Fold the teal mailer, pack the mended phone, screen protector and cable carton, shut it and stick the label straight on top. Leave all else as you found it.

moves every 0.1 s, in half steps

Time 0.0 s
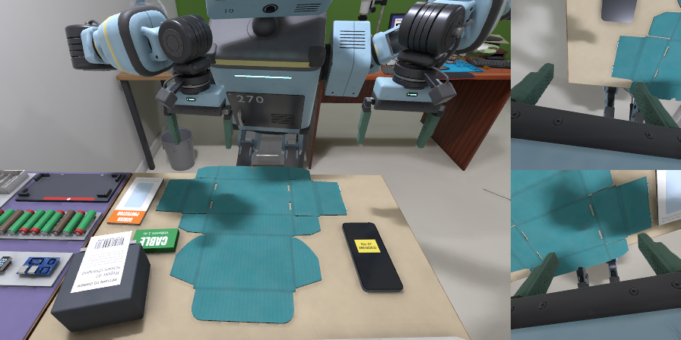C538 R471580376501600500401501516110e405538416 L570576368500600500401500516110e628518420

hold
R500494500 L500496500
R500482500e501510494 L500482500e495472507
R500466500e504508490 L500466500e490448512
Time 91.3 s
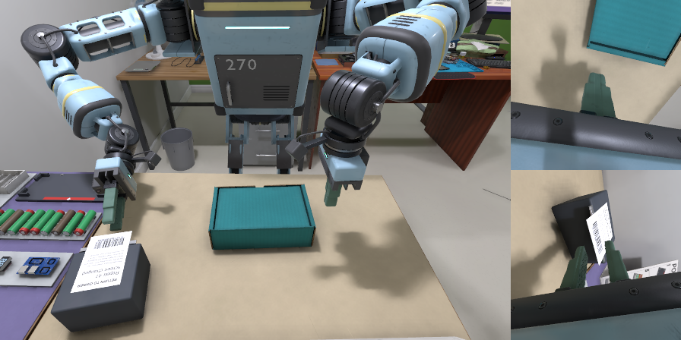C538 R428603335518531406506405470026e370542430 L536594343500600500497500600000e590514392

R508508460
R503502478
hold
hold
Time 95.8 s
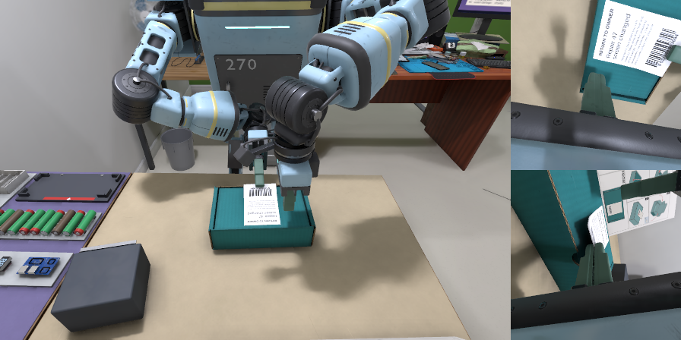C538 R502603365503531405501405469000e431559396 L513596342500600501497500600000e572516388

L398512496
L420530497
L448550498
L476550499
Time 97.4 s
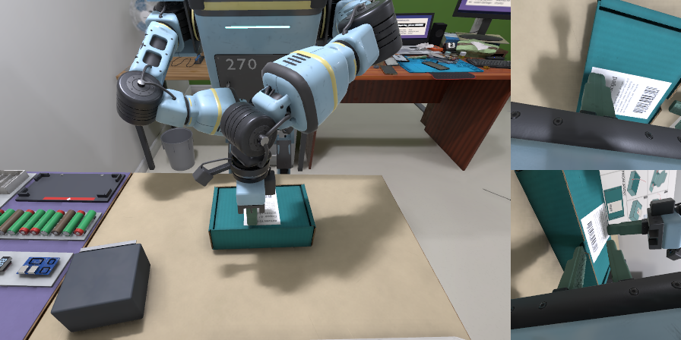C538 R502603373503531405501405469030e432561397 L497606341500600499497501600000e554527387

R499520486500500500500 L500512544e518478499
R499514484 L498512562
L499512566
L499512566
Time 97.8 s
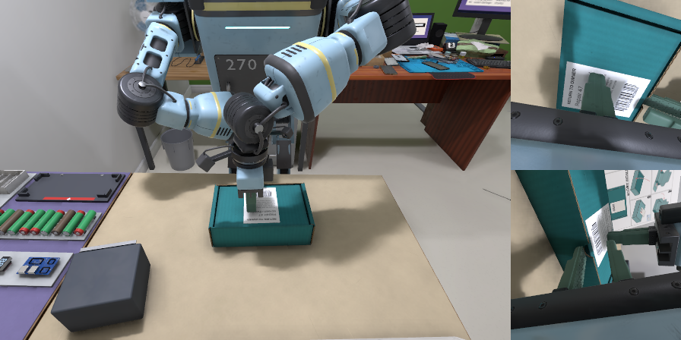C538 R502605371503532405501405469030e432562397 L497606352500600498496502600000e558521387

L500512562
L500512564e508484502
L500510562e508480504
L500498542
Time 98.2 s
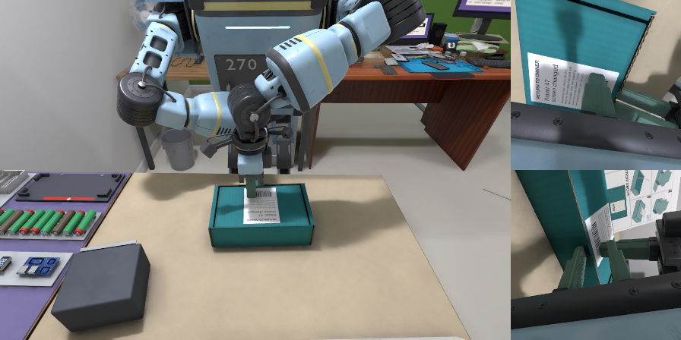C538 R502605371503532405501405468030e432562397 L496606363500600499496501600000e561517388

L504484512
L523476461
L541480420
L552494400e516524495
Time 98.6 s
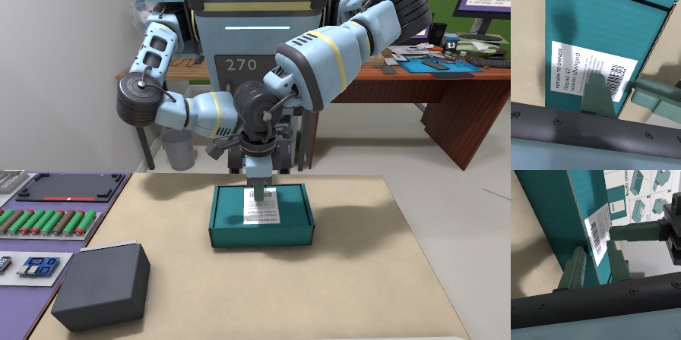C538 R502605371503531405501405469030e432562397 L502603353500600500497500600000e564517388

L550506402e506530496
L530520437
L509530480
L499522518
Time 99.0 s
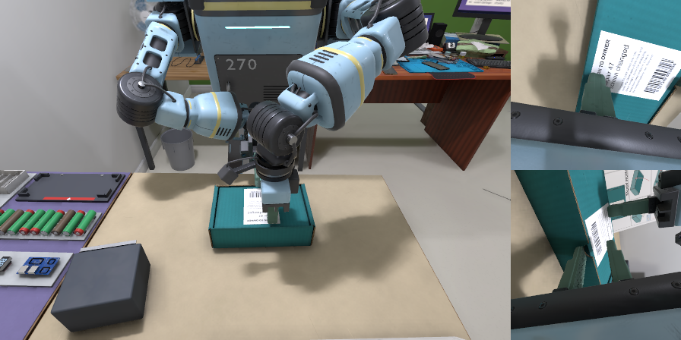C538 R502605371503531405501405469030e432561397 L508606342500600500497500600000e564523387

L500512542
L498512560
L499512566e512476504
L499512568e510478504
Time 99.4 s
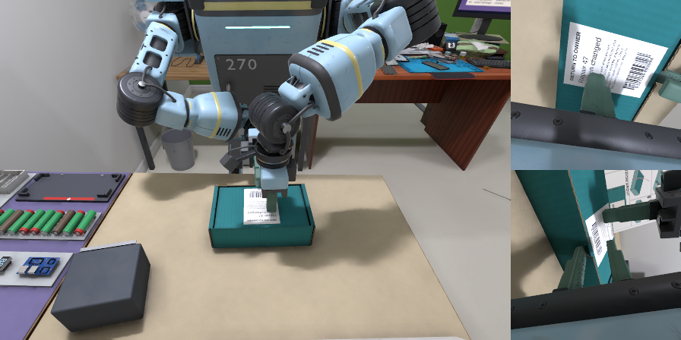C538 R502605371503531405501405469030e432562397 L507606352500600498496502600000e568519387

L499512566
L499512566
L498512562
L498510544
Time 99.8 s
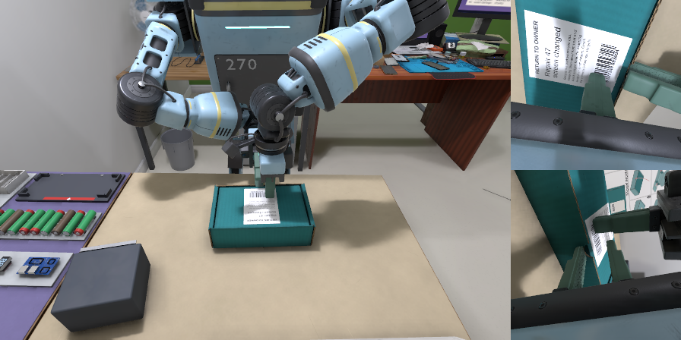C538 R502605371503531405501405469030e432561397 L507606363500600498496502600000e571515388

L499510524
hold
hold
R476466503504500500509 L510466504504502500510e512478506
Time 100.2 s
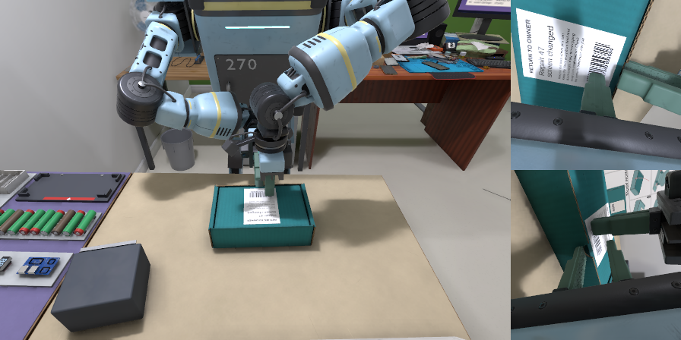C538 R501605371503532405501405468030e432561397 L507606364500600499497501600000e571515388

R448434502508500500515 L526426497504502500517e533456513
R423432483514500501500 L560420488500500500500
R410454461520500501506 L592450488500500500516
R404468450520500501500 L610468488502500500500e591480529
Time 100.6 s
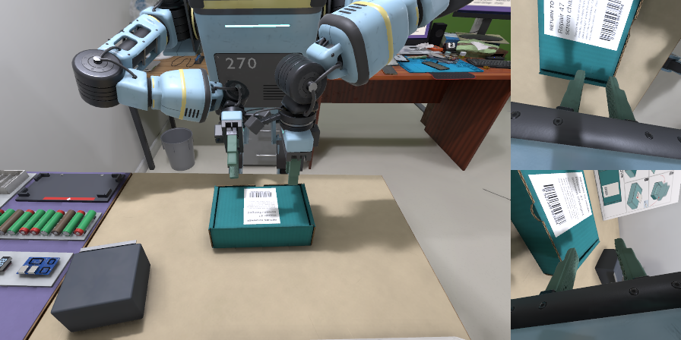C538 R484592366502543410502410457051e413549398 L522592362499600500497500600032e583507392

R404468446518500499504e383436539 L612466486502500500515e587480535
R400474446518500499500e392440550 L610468488e587486537
R398478444516500499505e400446560 L610466486500500498515e584490541
R398486444514500501500e412460563 L612472488
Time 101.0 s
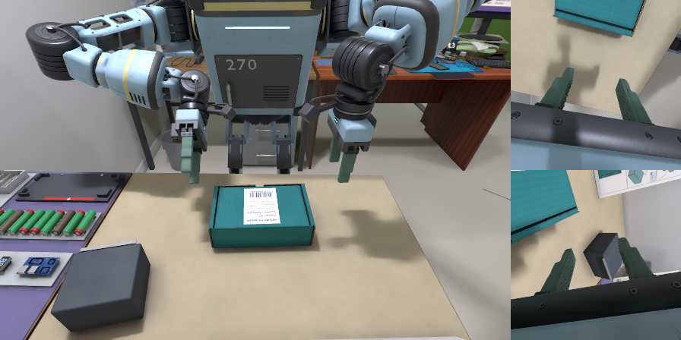C538 R463587354502554416502416446060e390537408 L546585359500600500497500600061e602504400

R406484446512500500500e428466561 L602472488e578516541
R441490466508500500500 L564482492e551524524
R480498489 Le518514507
hold
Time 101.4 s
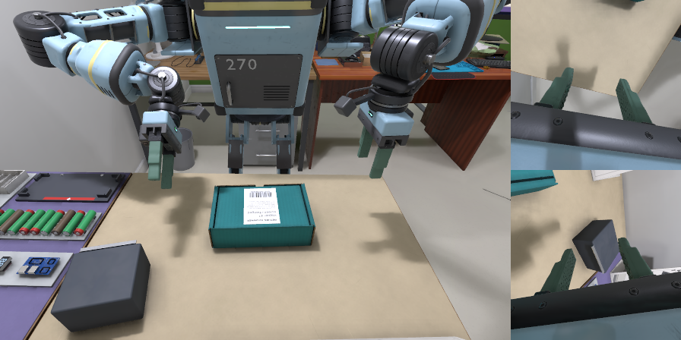C538 R452585348502557418502418443060e380532416 L557582358500600500497500600061e613507406

hold
hold
hold
hold
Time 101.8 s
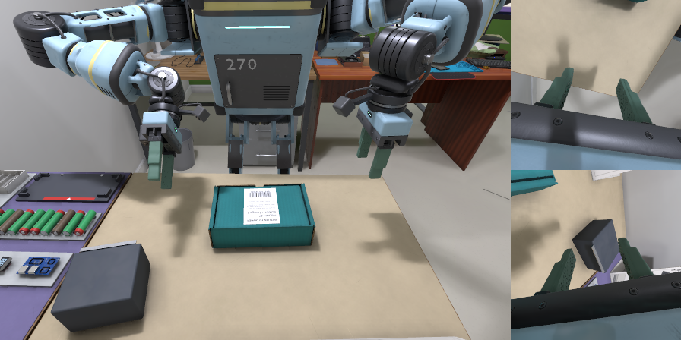C538 R452585348502557418502418443060e380532416 L557582358500600500497500600061e613507406

L500500500
hold
hold
hold
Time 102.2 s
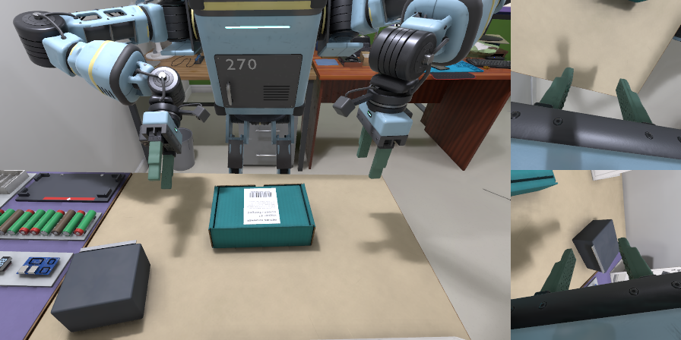C538 R453585348502557418502418443060e380532416 L557582358500600500497500600061e613507406

done
